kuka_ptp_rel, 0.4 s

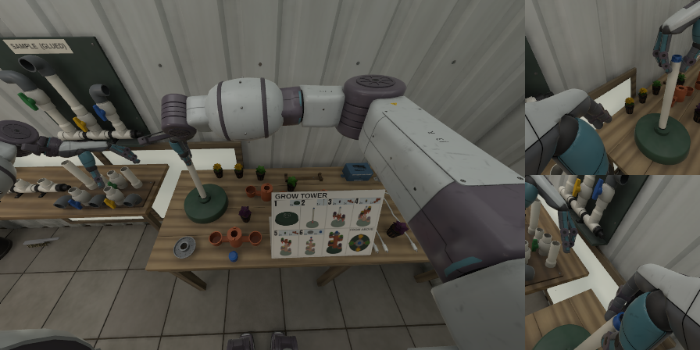R joints 98 9 -94 98 52 -68 68, 627 266 331, -1 1 -100, 87 50 0, 16, tips 21 38 153, 30 75 155, 6 75 154. L joints 37 70 -23 81 111 -71 -29, 614 539 283, -21 -37 -90, -87 50 0, 119, tips 22 14 152, 30 -130 154, 6 -130 154. Torso joints 549. Base. Camera 133 -4 786, 66 -2 -75, -4 -100 0

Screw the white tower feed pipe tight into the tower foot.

R: PTP_REL {A1 -2.13, A2 -9.98, A3 2.26, A4 -8.31, A5 -0.54, A6 -28.92, A7 36.39}
R: GRIP(1.3)
L: PTP_REL {A1 0.09, A2 0.04, A3 0.02, A4 0.13, A5 -0.03, A6 0.01, A7 0.12}
